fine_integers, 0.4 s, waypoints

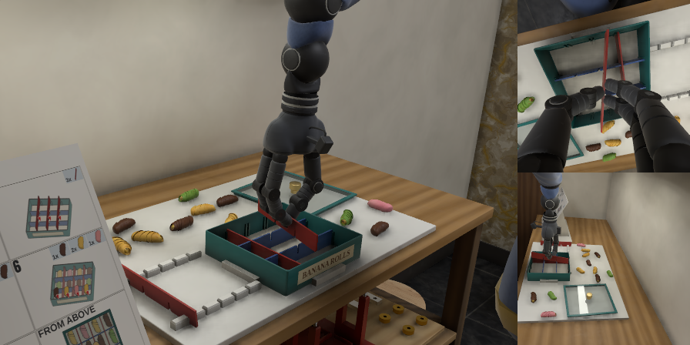R 613 -61 99, 1 5 -100, 28 96 6, 0, tips 0 -10 176, 15 9 178, -15 10 178. Base. Camera -30 718 533, 63 -69 -34, -72 -69 5
61315,-6120,9863,4407,31062,869,0,0,-995,17575,1517,939,17780,-1517,964,17759,0,0,0

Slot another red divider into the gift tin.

61377,-6355,9412,4510,30872,1297,0,0,978,16560,1517,-712,17046,-1517,-583,17006,0,0,0
